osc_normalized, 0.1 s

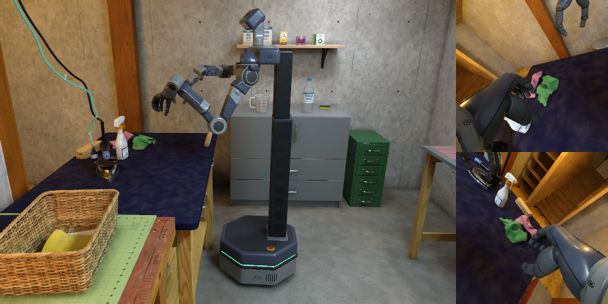R 516 -94 1102, 15 8 -99, 87 47 17, 45, tips 15 17 124, 21 77 126, 4 76 126, -13 77 122, -28 79 109. L 541 208 1104, 19 -18 -97, -68 69 -26, 40, tips 15 -19 124, 21 -74 126, 4 -74 126, -13 -75 121, -27 -77 110. Base. Camera 24 2088 1511, 8 -94 -32, -100 -9 0

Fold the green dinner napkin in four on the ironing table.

[0.000, 0.000, 0.000, 0.000, 0.000, 0.000, 0.08, 0.000, 0.000, 0.000, 0.000, 0.000, 0.000, 0.000, 0.000, 0.000, 0.000, 0.000, 0.000, 0.000, 0.000, 0.000, 0.000, 0.000, 0.000, 0.000, 0.000, 0.000, 0.17, 0.000, 0.000, 0.000, 0.000, 0.000, 0.000, 0.000, 0.000, 0.000, 0.000, 0.000, 0.000, 0.000, 0.000, 0.000, 0.003, -0.049, 0.000]
